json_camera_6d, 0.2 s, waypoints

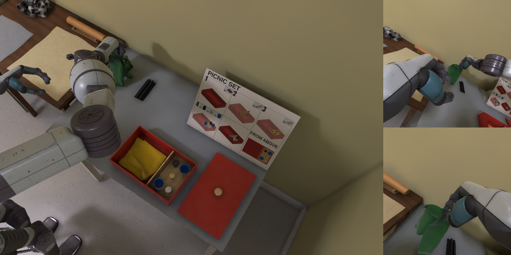R -339 -329 1400, 16 14 98, 44 -90 6, 0, tips 23 52 150, 30 71 154, 6 68 153. L -607 -174 1258, 87 30 39, -10 89 -45, 37, tips 21 -29 153, 30 -87 155, 6 -87 155. Base. Camera 1287, 1 -45 -90
{"right": {"position": [-0.339, -0.329, 1.400], "rotation": [-0.887, -0.418, 0.199, 0.436, -0.898, 0.055], "gripper": 0.000, "thumb": [0.023, 0.052, 0.150], "index": [0.030, 0.071, 0.154], "middle": [0.006, 0.068, 0.153]}, "left": {"position": [-0.607, -0.174, 1.258], "rotation": [0.480, -0.352, -0.804, -0.100, 0.888, -0.449], "gripper": 0.037, "thumb": [0.021, -0.029, 0.153], "index": [0.030, -0.087, 0.155], "middle": [0.006, -0.087, 0.155]}, "base": [0.000, 0.000, 0.000]}

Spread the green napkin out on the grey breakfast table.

{"right": {"position": [-0.352, -0.318, 1.345], "rotation": [-0.917, -0.361, 0.173, 0.375, -0.925, 0.058], "gripper": 0.000, "thumb": [0.025, 0.072, 0.142], "index": [0.029, 0.052, 0.147], "middle": [0.006, 0.062, 0.150]}, "left": {"position": [-0.607, -0.173, 1.258], "rotation": [0.481, -0.352, -0.803, -0.099, 0.888, -0.449], "gripper": 0.037, "thumb": [0.021, -0.029, 0.153], "index": [0.030, -0.087, 0.155], "middle": [0.006, -0.087, 0.155]}, "base": [0.000, 0.000, 0.000]}
